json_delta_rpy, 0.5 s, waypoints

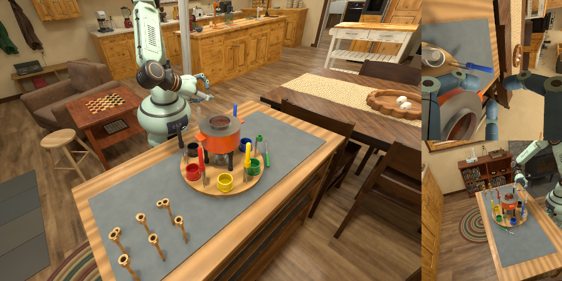R 380 -6 300, 9 85 -52, 61 37 70, 36, tips 0 -26 133, 22 13 133, -23 13 132. Base. Camera 973 -476 639, -62 49 -61, 65 75 -6

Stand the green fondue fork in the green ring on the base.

{"arm": {"position": {"x": 53.4, "y": 75.2, "z": -12.6}, "rotation": {"roll": -12.5, "pitch": -10.0, "yaw": 27.4}, "grip": 0.26, "thumb": {"thumb_x": 0.0, "thumb_y": 0.1, "thumb_z": 0.0}, "index": {"index_x": 0.1, "index_y": 0.2, "index_z": -0.4}, "middle": {"middle_x": -0.3, "middle_y": 0.7, "middle_z": 0.0}}, "base": {"forward": 0.0, "left": -0.1, "turn_left": 0.0}}
